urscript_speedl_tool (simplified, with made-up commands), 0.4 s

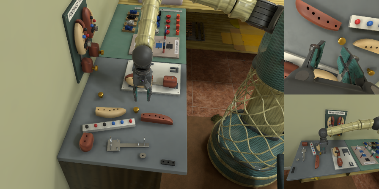R 14 862 843, 1 100 1, -100 1 -1, 46. Base. Camera 953, 1 71 70, 100 -2 0

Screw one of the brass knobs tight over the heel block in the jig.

speedl(in_tool([0.054, 0.060, 0.049, 0.00, 0.00, -0.62]), a=5)
rq_move(150)
set_base([0.000, 0.000, 0.000])
